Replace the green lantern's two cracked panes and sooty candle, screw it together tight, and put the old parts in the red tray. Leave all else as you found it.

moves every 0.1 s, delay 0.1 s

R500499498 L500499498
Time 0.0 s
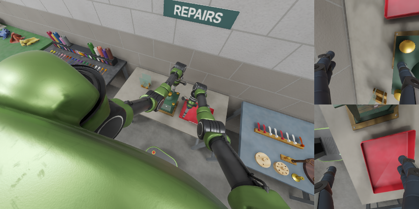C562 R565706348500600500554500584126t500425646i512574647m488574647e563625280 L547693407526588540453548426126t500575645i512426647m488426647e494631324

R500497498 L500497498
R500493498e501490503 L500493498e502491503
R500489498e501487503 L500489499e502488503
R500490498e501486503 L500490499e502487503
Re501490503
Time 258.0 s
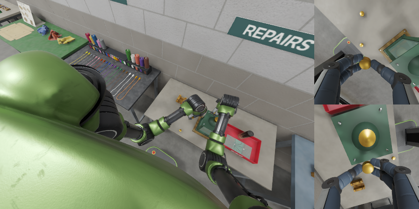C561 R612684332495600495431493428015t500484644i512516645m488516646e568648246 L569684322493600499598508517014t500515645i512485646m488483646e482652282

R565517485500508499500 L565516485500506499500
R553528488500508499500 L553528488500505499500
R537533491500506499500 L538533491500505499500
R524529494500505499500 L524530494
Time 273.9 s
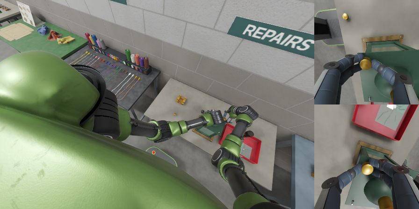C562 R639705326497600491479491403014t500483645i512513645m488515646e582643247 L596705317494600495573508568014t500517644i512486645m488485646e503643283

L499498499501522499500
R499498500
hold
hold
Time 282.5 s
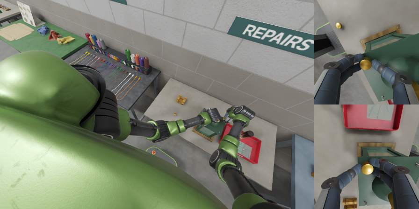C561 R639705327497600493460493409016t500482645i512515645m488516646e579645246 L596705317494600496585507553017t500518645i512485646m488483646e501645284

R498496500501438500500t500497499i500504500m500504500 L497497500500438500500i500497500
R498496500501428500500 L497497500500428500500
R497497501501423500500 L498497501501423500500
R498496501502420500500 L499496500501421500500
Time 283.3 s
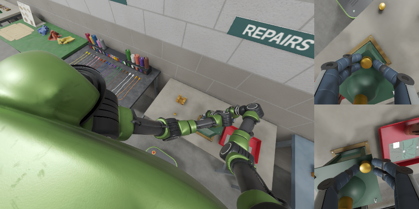C561 R639704326507600496582492443025t500477645i512519646m488520646e591635255 L596704317503600493464508593023t500521645i512481646m488480646e516635285

R497496499500420501500 L496497500500420501500
R497497498499420501500 L497497500500420501500i500499500
R497497498499420501500t500502500 L496497499500420501500m500499501
R497497498499420501500 L497497499500420501500
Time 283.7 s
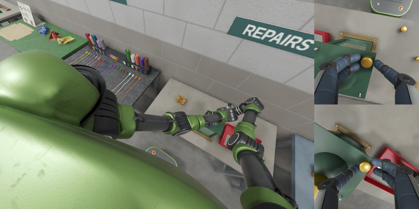C561 R639703326508600502597492523025t500477645i512519646m488520646e597625265 L596703317508600497407508536027t500523645i512479646m488478646e526625290

R497497498499420501500 L496497499500420501500
R497497498499420500500 L497498499500420501500
R498497498499419500500 L497498499499420501500
R498498498499419500500 L497498498499420500500
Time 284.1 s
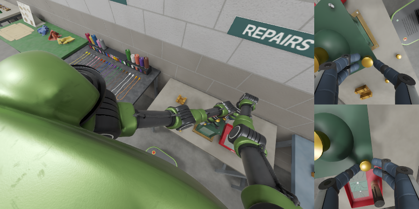C561 R639703326504600507548492587024t500478645i512519646m488520646e596620271 L596703317507600504411508455028t500523645i512478646m488477647e529620295

R499498497499420499500 L497498498499419500500
R498499497499420499500 L498499498499419500500
R499499497499420499500t500499500 L498500498498419500500
R499500498499420498500i500501500m500501500 L498501498498420499500
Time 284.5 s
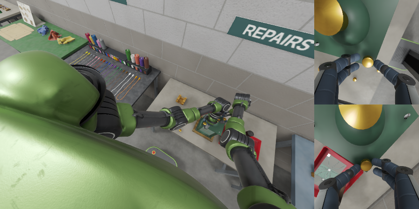C561 R639703326497600508468491594024t500479645i512519646m488520646e588629267 L596703317502600509474509404028t500523645i512478646m488477647e521628296

R499501499499420498500i500502500 L498501498499420499500
R499501499499420498500t500499500i500503501 L499501499499420499500
R499501499499420498500m500501500 L499501499499420499500
R500501499500420498500 L499501499499420498500
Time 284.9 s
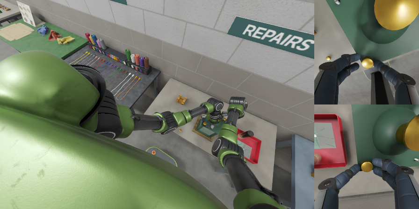C561 R639704327492600504408491539026t500478645i512521646m488521646e581638258 L596704317495600507554509416028t500523645i512478646m488477647e510638293

R500501500501422498500 L500501499500422498500
R500500500501430498500 L500501499500431498500
R500500500501443498500 L501500499500443498500
R501500500501462498500 L501500499500462498500
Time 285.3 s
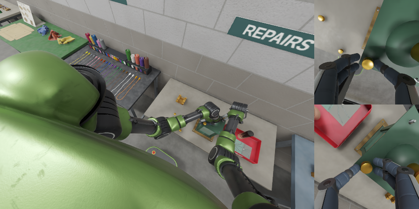C561 R639704327492600497409492460027t500477645i512522646m488522646e578644250 L596704317492600502598509481028t500523645i512478646m488477647e502644288

R500500500501479499500
R500499500
hold
L498499500
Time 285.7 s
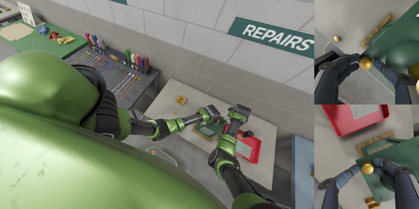C561 R640705327495600495426493433028t500477645i512522646m488522646e578645247 L596705317493600499599507514028t500523645i512478646m488477647e501645286

hold
Rt500503500i500496500m500497500 Lt500497501i500503501m500505500
Rt500504500i500495500m500496500 Lt500496501i500504501m500506500
R498499499500501500500m500496500 L499500499500502500500t500496500i500504500
R498499500500504500500t500504500i500495500m500496500 L499500499500504500500t500494500i500506500m500506500
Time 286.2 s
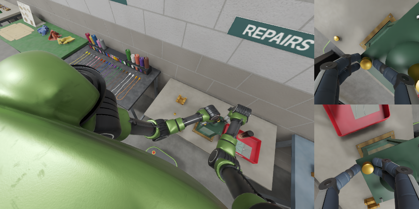C561 R640705327495600496427493432023t500479645i512519646m488520646e578645247 L596705317493600499599507514024t500521646i512480647m488481647e501645286

R499499500500508500500t500504500i500496500m500496500 L499499499500508500500t500495499i500504499m500503499
R499499499500518500500t500499500i500499500m500500501 L498499499500518500500t500486494i500511496m500511496
R499499499500530500500t500510496i500492497m500492497 L498499499500530500500t500477489i500516493m500518492
R499499499500548500500t500521490i500484493m500483493 L498499499500547500500t500479489
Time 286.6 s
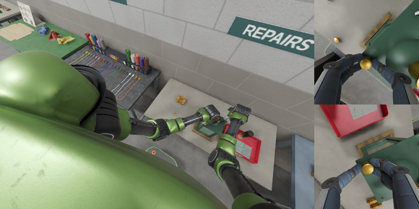C561 R640705327494600496422493438018t500482645i512516647m488518647e578645248 L596705317493600500599507507016t500518646i512485646m488484647e501644286

R499499499500562500500t500529484i500478490m500476489 L497499499500562500500t500478489i500515493m500517492
R498498499499572500500t500527485 L497498499500573500500t500475487i500518492m500520491
R498498499499577499500m500476489 L497498499499578499500t500473485i500520491m500521490
R498497499499580499500 L497498499499580499500
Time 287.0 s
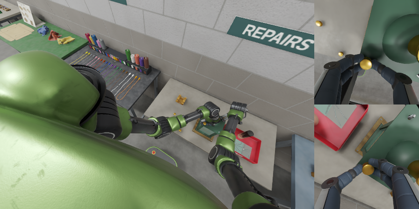C561 R639705326491600499401491488012t500485643i512512645m488516646e578642252 L596705317493600504589509455013t500516644i512486645m488486646e504642290

R498497499499581498500 L497498499498581499500t500473485
R499497500499581498500 L497498500499581500500m500521490
R499497500499580499500 L497498500499581500500
R499497500499580500500 L497498500499580501500
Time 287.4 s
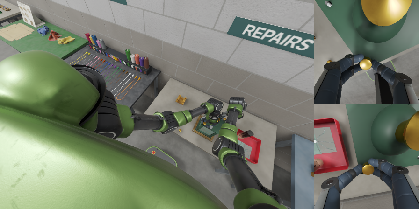C561 R639705326494600506424491565012t500485643i512512645m488516646e583635262 L596705317498600508526508404013t500516644i512486645m488486646e513635295

R499497500499580500500 L497498500499580501500
R499497500499580500500 L497498500499580502500
R499497500499580501500 L497498500499581502500
R499497499499581501500 L496498501500581502500
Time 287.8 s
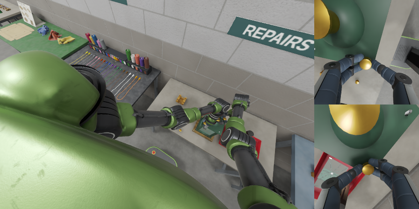C561 R639705327500600509496491600012t500485643i512512645m488516646e591625270 L596705317505600507447509416013t500516644i512486645m488486646e525624297

R499497499499581502500 L497498501500581502500
R500497499500581502500 L497498501500581502500
R500497499500581501500 L498497501501581502500
R500497499500581501500 L498497501501581501500
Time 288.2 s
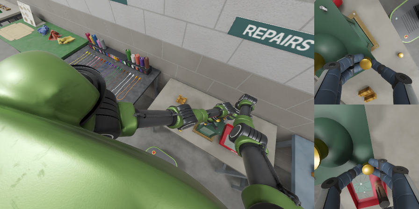C561 R639705327506600505571492570012t500485643i512512645m488516646e598619271 L596705317508600501402508483013t500516644i512486645m488486646e531618294

R500497499501581501500 L498497501502580501500
R500497499501581502500 L498498501502580501500
R500497498502581501500 L498498501502580501500
R500497498502581501500 L498498500502580501500
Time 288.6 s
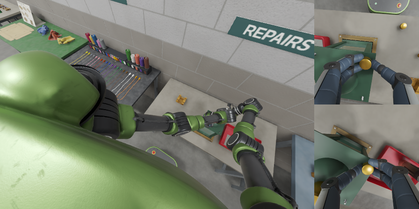C561 R639705327509600499599491494012t500485643i512512645m488516646e596628262 L596705317507600495422509562012t500515644i512486646m488486646e524628287

R500497498502581501500 L498498500502580501500
R499497498502581501500 L498498500502580500500
R499497498502581501500 L498498499501580500500
R499497498502580500500 L498498499501580499500
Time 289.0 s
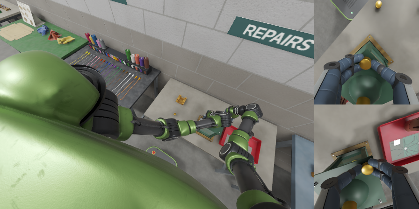C562 R639705326505600493562491422012t500484643i512511645m488515646e589638252 L596705317500600492493508599012t500515644i512486646m488486646e513638283

R500497498502578499500t500527487i500483492m500477489 L499497498501578499500
R500498498502570499500 L499497499501569498500t500474487i500521490
R500498499502557499500 L499497499501557498500
R499498500502538499500 L499497500501538498500
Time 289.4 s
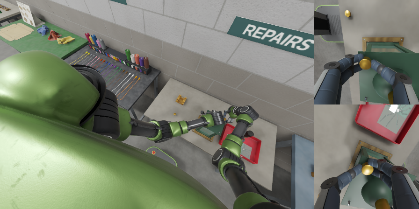C561 R639705326498600491486491401012t500484644i512511645m488515646e581644247 L596705316494600494567508573012t500515644i512486646m488486646e503643283

L499497500500522499500
R499497500501510499500
hold
Lt500476488i500520491m500520491
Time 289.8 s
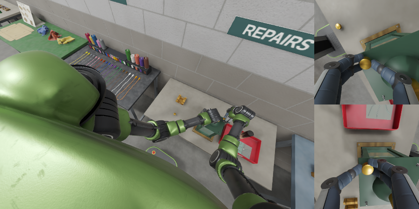C561 R639705327496600494455493411012t500484644i512511645m488515646e579645246 L596705317494600497588507547012t500515644i512486646m488486646e501645284

R498497500500500499500 L498497500t500482492i500515493m500515493
Li500515494m500515494
Rt500520491i500487495m500481492 Lt500487495i500511496m500511496
Rt500507498i500495499m500493498 L498497500500499500500t500495499i500504499m500504499
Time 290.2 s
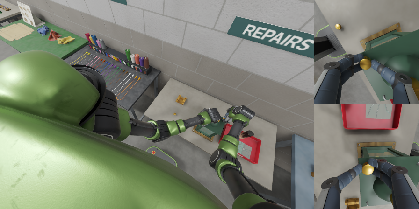C561 R639705327497600494454493411012t500484644i512511645m488515646e579645246 L596705317494600497588507547013t500516644i512486646m488486646e501645284

R498497500500498500500t500499500i500501500m500501500 L498498500500498500500t500501500i500499500m500499500
R498497500500496500500t500498500i500502500m500502500 L498497500500496500500t500502500i500498500m500498500
R498497500500492500500t500497499i500503499m500503499 L498497500500492500500t500502499i500497499m500498499
R498497500500483500500t500497499i500503499m500503499 L498497500500483500500t500503499i500497499m500498499
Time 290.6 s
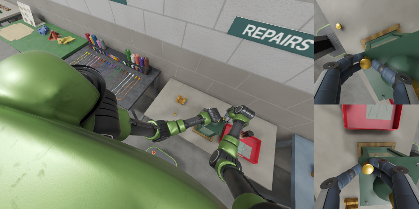C561 R639705327497600494456493410017t500482644i512514646m488518647e579645247 L596705317494600497587507549018t500518645i512483646m488483647e501645285

R498497500500471500500 L498497500500471500500m500498499
R498497499500455500500t500500501 L497497500500454500500t500501500
R498496499500441500500t500501500 L498497499500440500500i500498500m500498500
R498496499501431500500i500503500m500501500 L498497500501431500500t500501501i500498501m500498501
